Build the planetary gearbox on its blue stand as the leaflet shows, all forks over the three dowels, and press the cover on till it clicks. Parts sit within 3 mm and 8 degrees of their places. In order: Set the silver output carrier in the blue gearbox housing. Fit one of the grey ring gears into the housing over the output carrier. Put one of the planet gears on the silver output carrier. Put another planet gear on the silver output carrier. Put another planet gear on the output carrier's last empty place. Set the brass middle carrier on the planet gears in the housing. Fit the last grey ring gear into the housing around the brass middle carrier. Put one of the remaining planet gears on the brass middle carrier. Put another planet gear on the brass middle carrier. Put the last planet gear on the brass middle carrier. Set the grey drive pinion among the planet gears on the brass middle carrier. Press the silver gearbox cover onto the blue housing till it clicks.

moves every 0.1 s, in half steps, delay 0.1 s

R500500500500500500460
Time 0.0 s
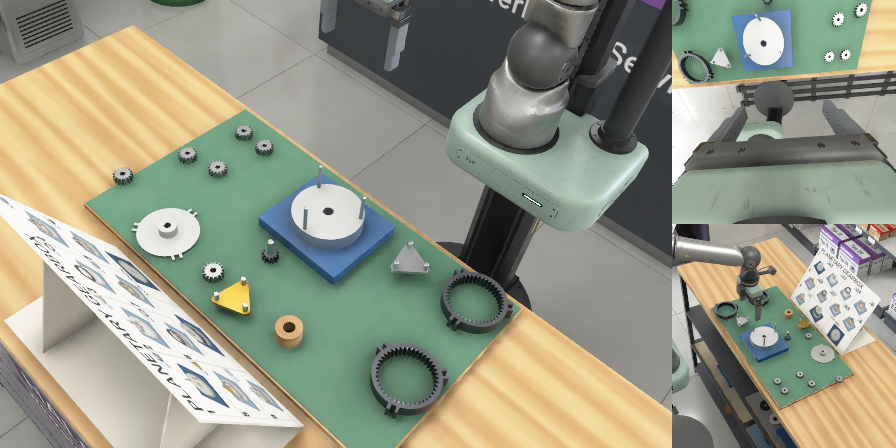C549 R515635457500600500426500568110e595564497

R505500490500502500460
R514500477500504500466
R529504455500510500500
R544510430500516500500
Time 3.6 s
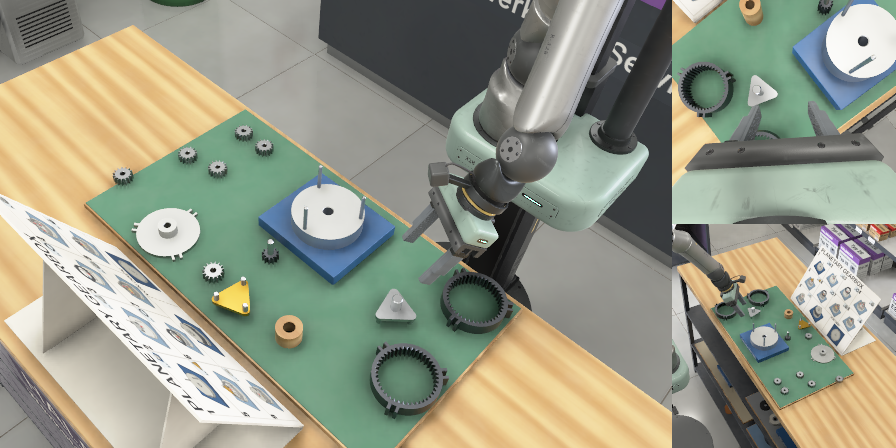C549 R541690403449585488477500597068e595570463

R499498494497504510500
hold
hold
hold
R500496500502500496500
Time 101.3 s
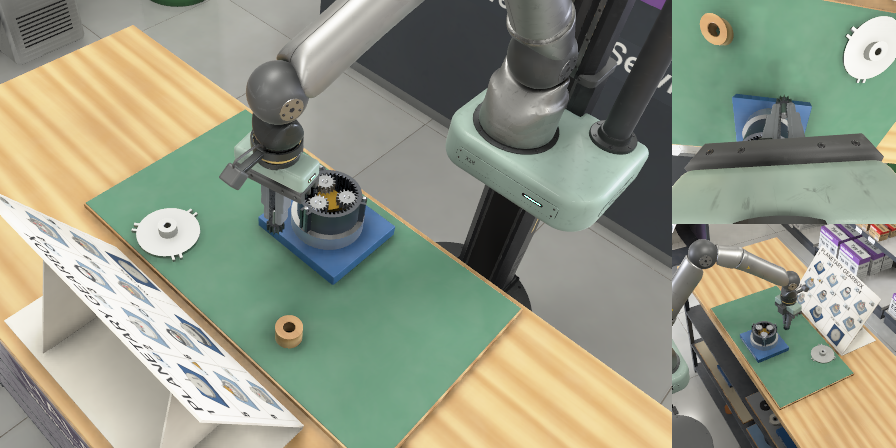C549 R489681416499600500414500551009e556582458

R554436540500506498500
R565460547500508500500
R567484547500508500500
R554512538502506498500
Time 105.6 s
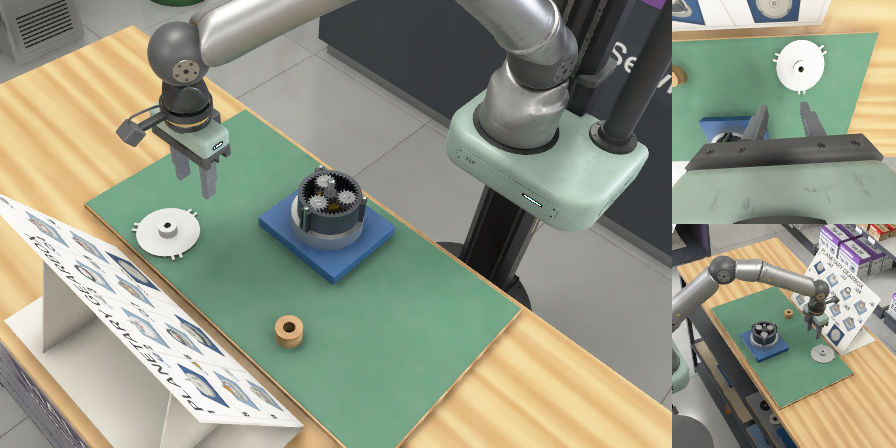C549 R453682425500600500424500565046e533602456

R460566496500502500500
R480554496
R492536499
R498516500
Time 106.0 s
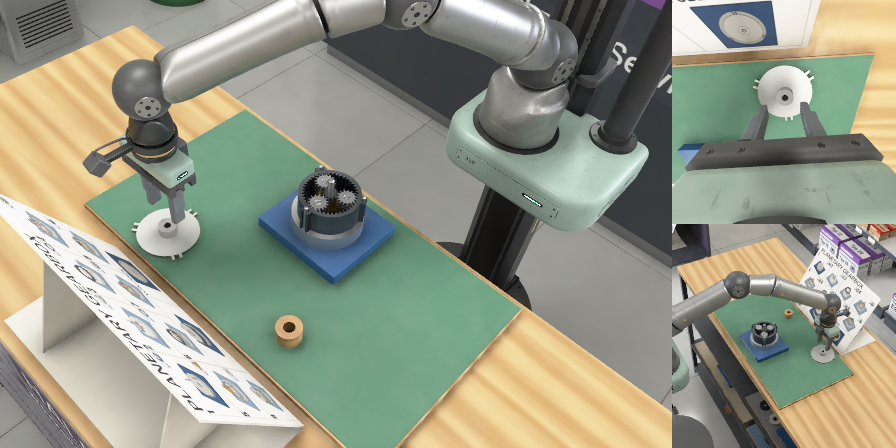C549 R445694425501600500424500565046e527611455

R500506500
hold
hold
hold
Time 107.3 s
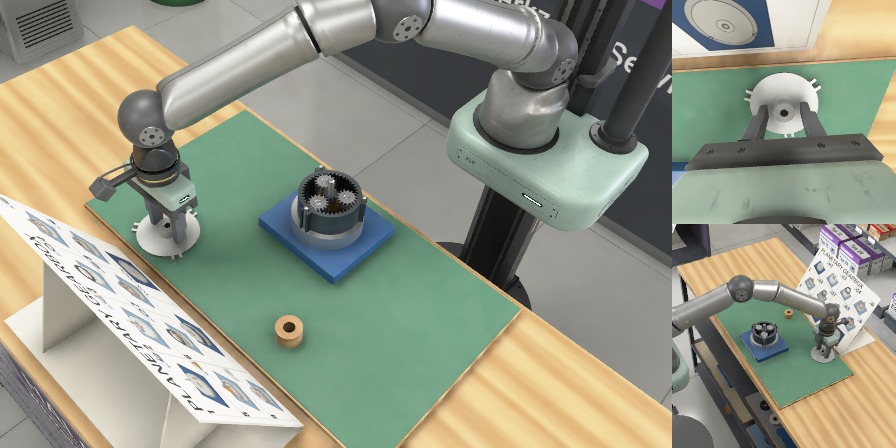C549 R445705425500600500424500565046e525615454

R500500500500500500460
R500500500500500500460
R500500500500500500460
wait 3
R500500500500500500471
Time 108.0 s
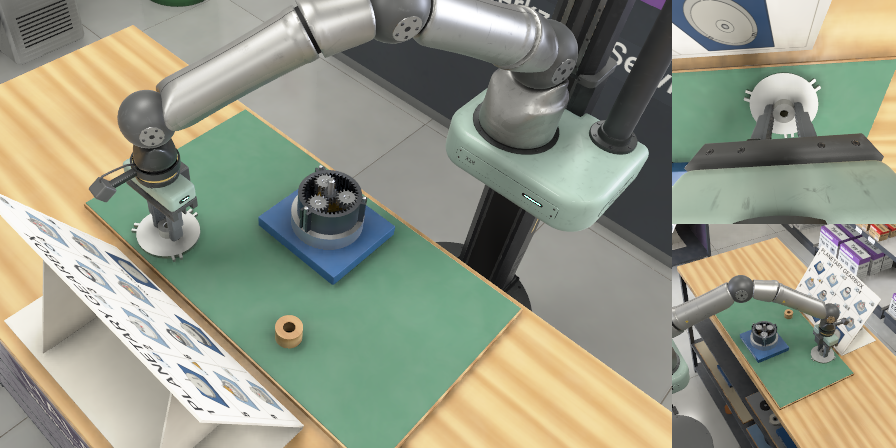C549 R445705425500600500424500565029e525615454

hold
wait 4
R500484500
R502462500
R512432501500494500500
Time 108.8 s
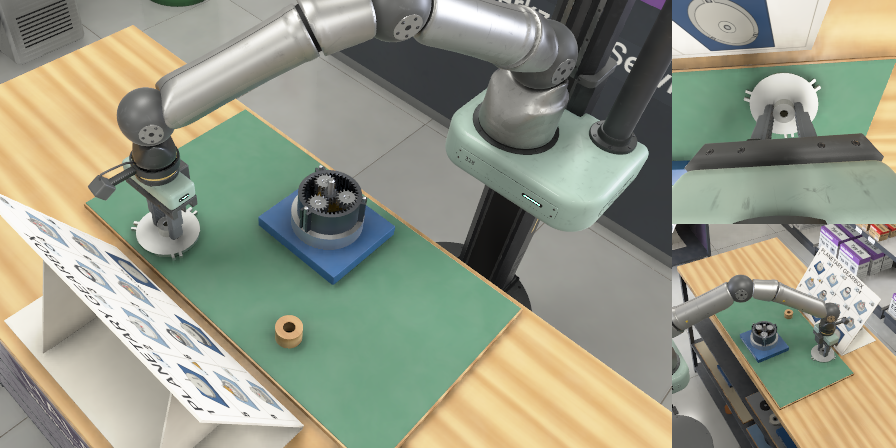C549 R445703425500600500424500565029e525615454

R526412503500488500500
R548408503500480500500
R568418505500472500500
R580436507500466500500
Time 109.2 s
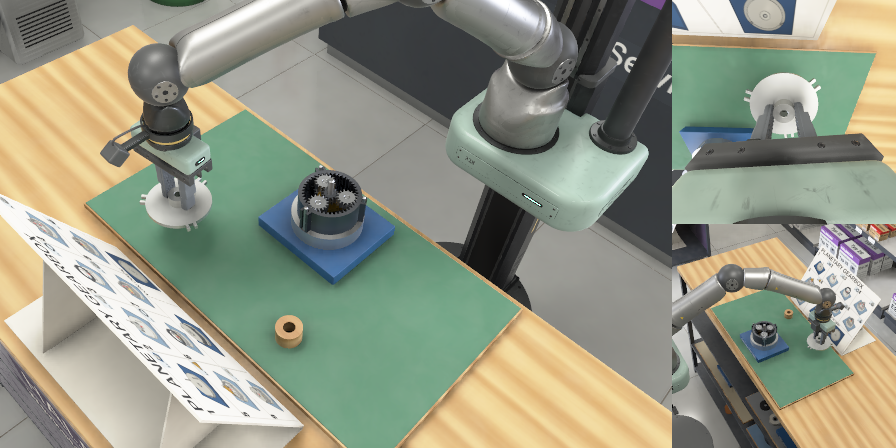C549 R455682426500600500415500553029e536598458

R586452507500464498500
R588466507500464498500
R588474507500464500500
R588480507502462500500
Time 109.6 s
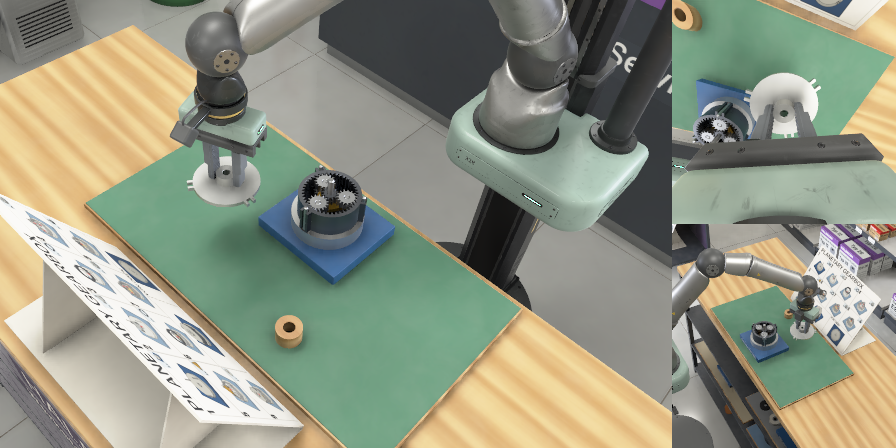C549 R472675427500600500405500531029e547586463

R588484507500462498500
R588490507500464498500
R586492507500464498500
R582496507500464500500
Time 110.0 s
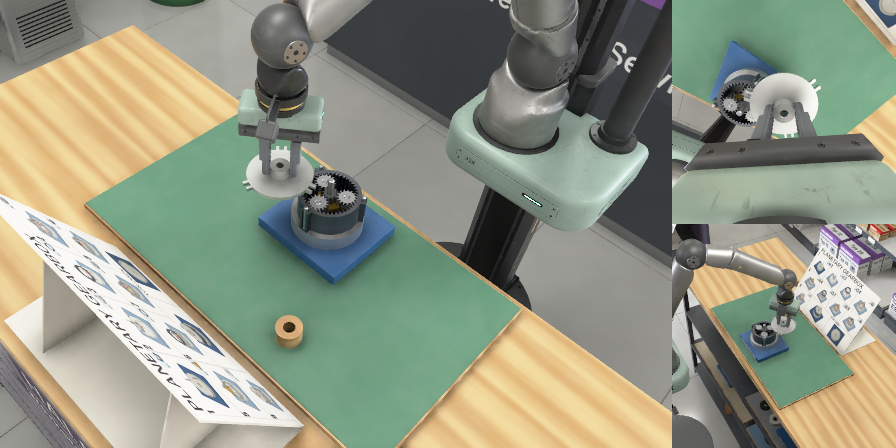C549 R494672429500600500400500499029e563574471

R574498506500468500500
R558498504500476498500
R540500504500484498500
R522504502500490500500
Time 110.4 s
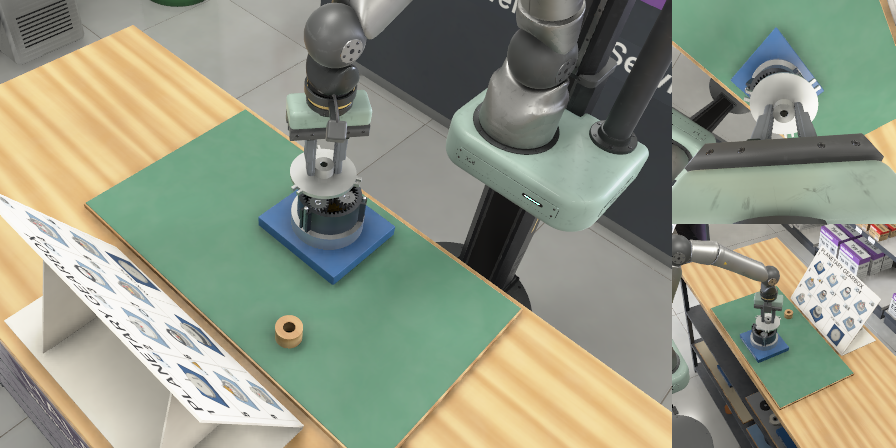C549 R507672430500600500402500480029e572570476

R510508501
hold
R500502500
hold
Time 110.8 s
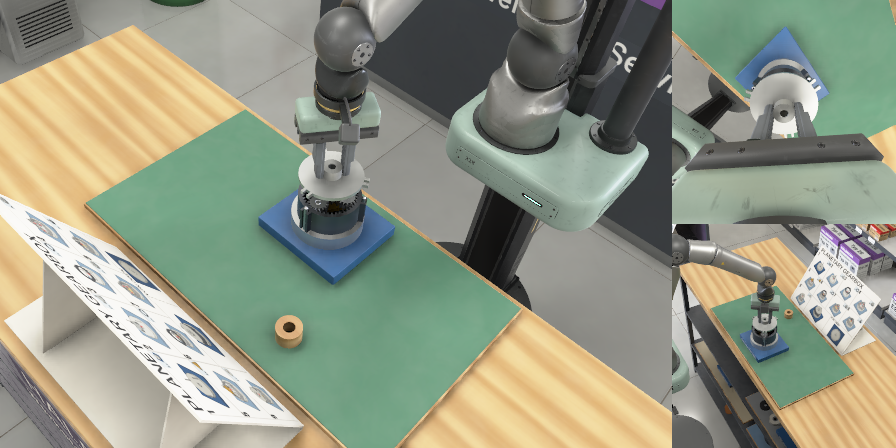C549 R508673430500600500402500478029e572570476

hold
R500504500502500498500
R500510500
R500512500
R502514500
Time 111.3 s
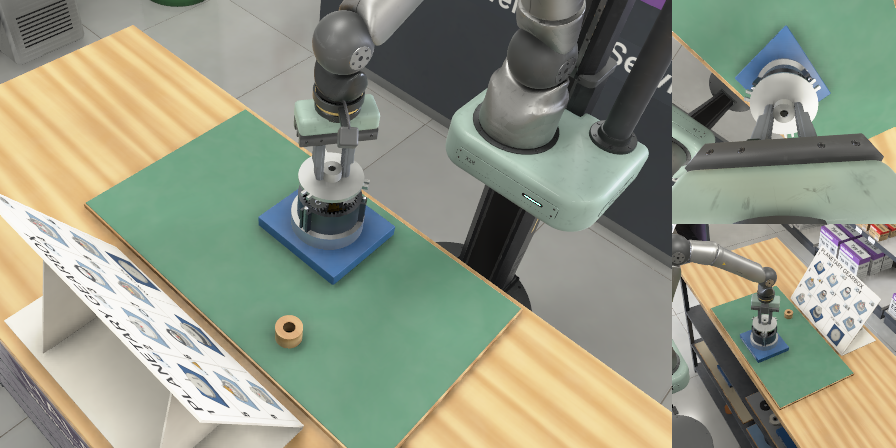C549 R508675430501600501402501478029e571570475

R500522500
R500528500
R500526500
R500520500
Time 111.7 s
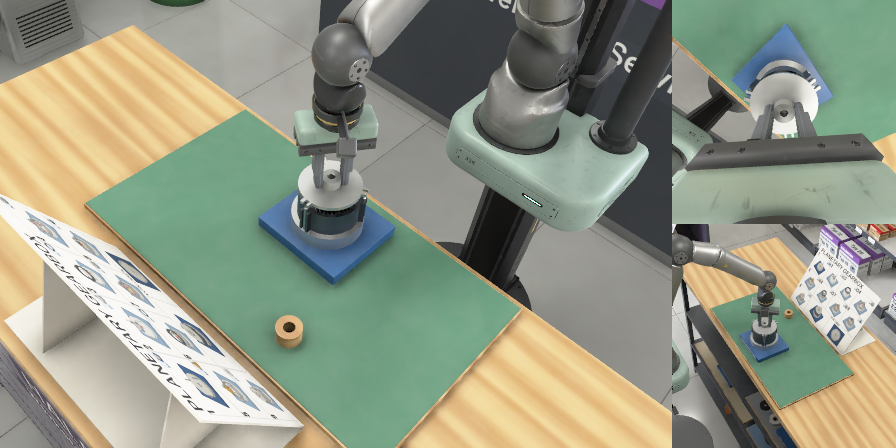C549 R508679430501600501402501478029e569571474

R500512500
R500504500
R500504500
hold
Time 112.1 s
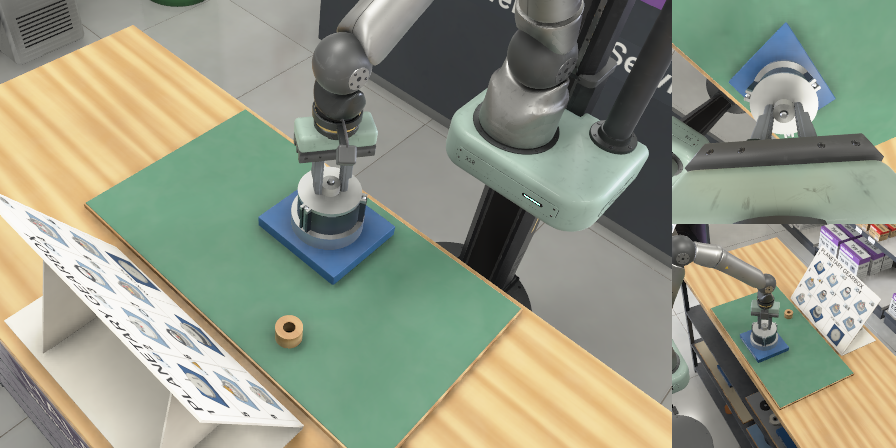C549 R508682430500600501402500478029e568571473

hold
R500508500
R500512500
R500518500
R500524500
R500528500
R500530500
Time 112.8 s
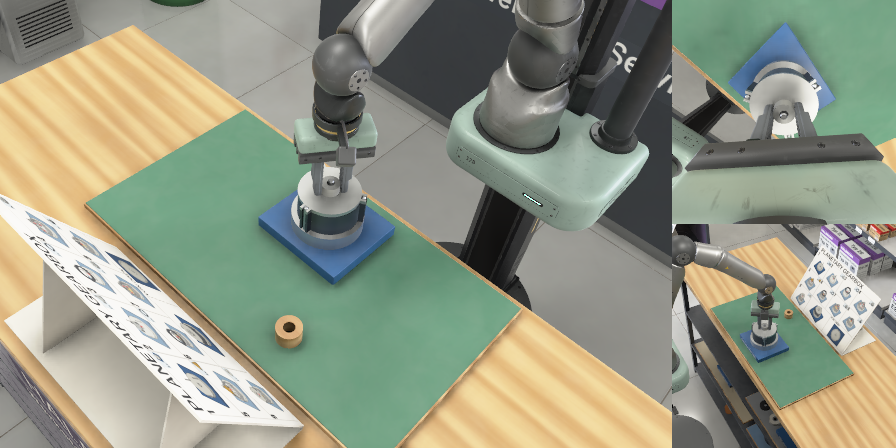C549 R508682430500600500402500478030e568572473

hold
hold
R500520500
R500510500
R500500500
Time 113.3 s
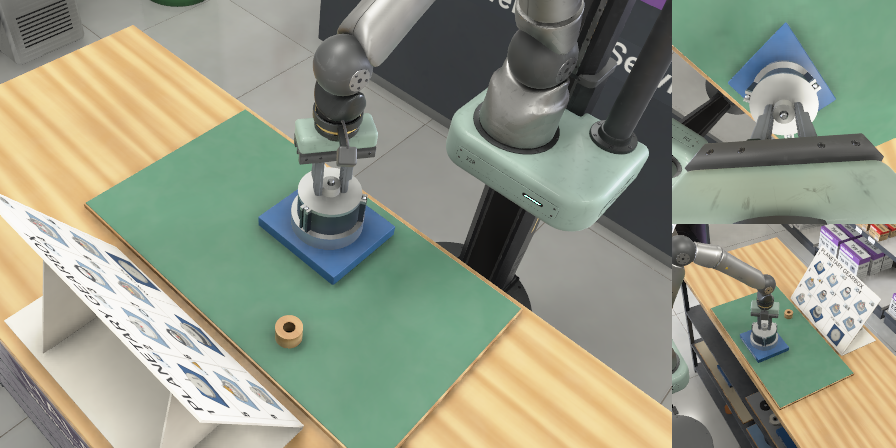C549 R508682430500600500402500478029e568572473

R500494500
R500492500
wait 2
R500494500
R500496500500500498511
hold
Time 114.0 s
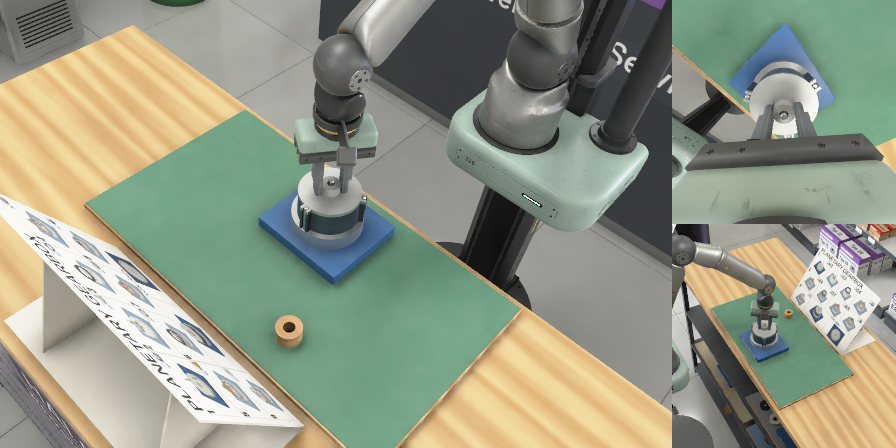C549 R508682430500600500402500478030e569571474

R500500502
hold
hold
hold
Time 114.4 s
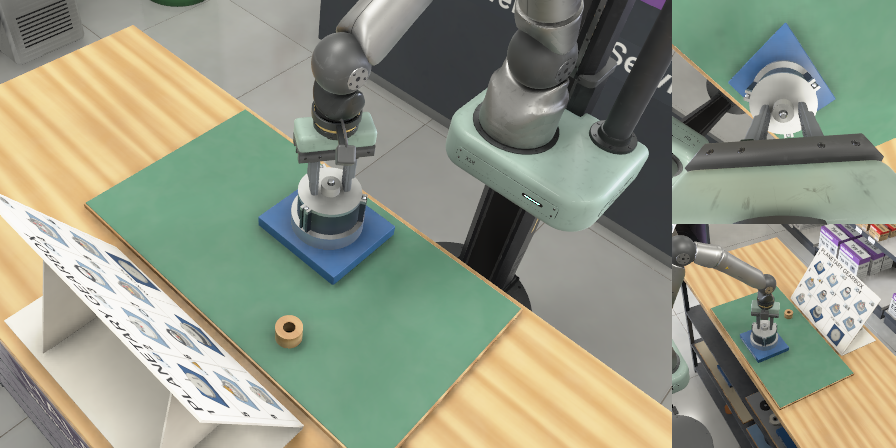C549 R508682430500600500402500478040e568572473

R500484500
R502462500
R508434505
R515412510502500500540
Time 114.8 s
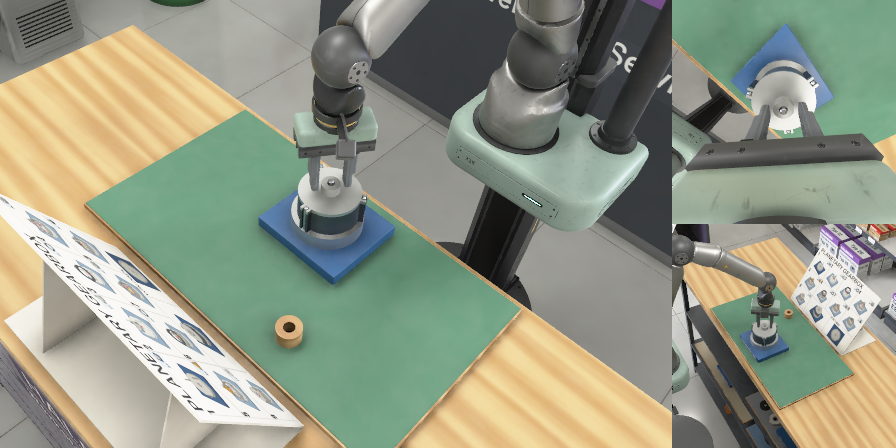C549 R509676431501600500402501478040e572570476

R530408521502500500540
R541414529500500500540
R543428531500500500534
R541446529
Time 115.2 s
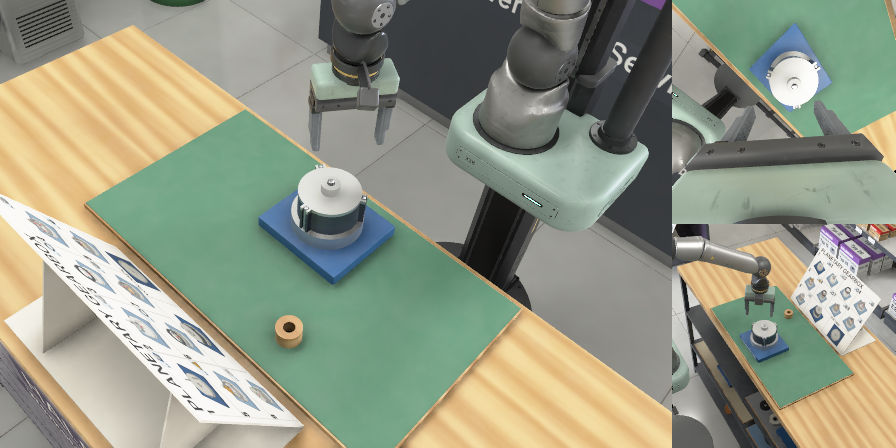C549 R516656436500600501402500478099e585565486

R530466521
R519480514
hold
hold
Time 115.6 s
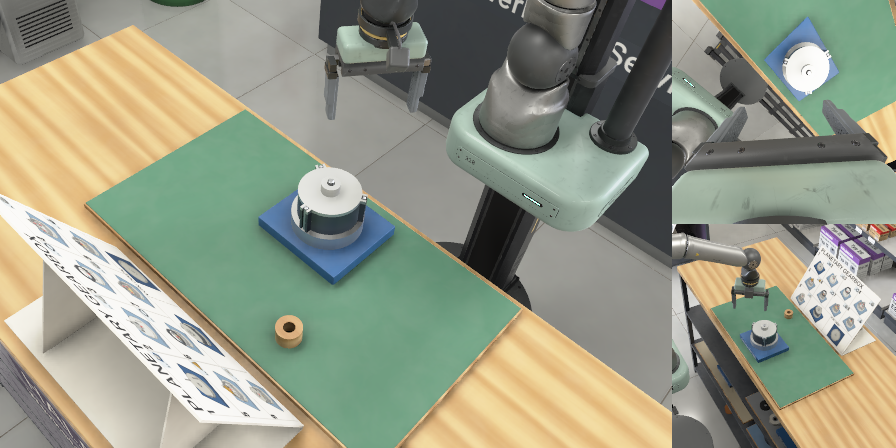C549 R521650440500600501402500478110e591564491

R500500500
R500500500
hold
hold
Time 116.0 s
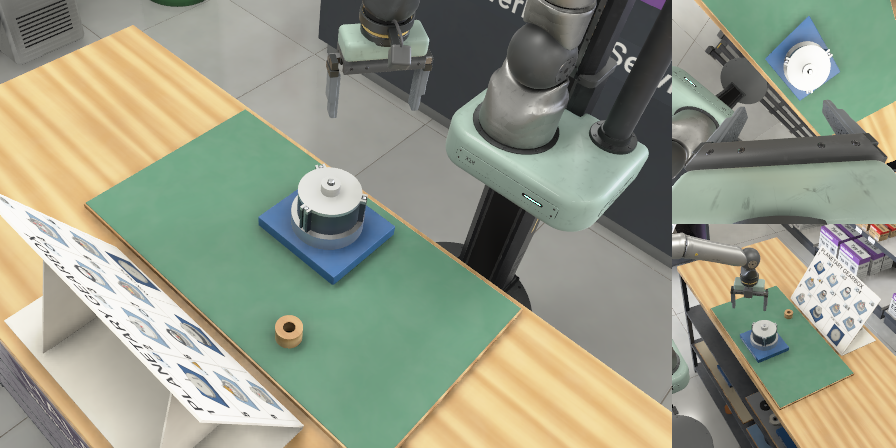C549 R521650440500600501402500478110e591564491

hold
hold
hold
hold
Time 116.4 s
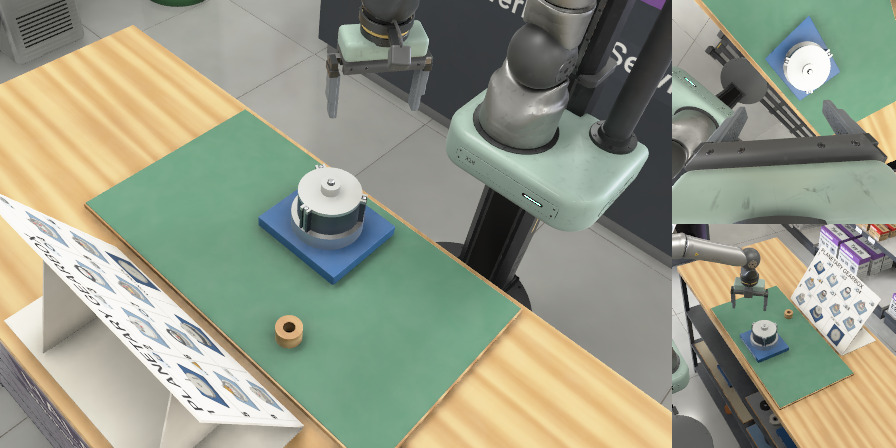C549 R521650440500600501402500478110e591564491

hold
hold
hold
hold
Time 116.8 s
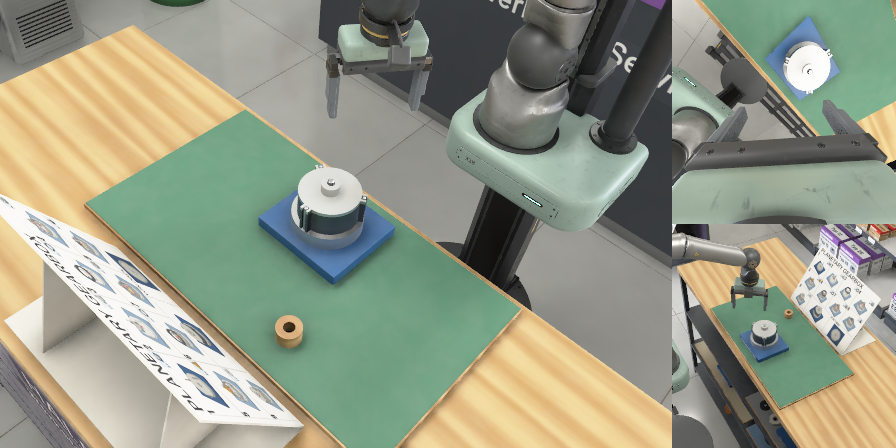C549 R521650440500600501402500478110e591564491

done
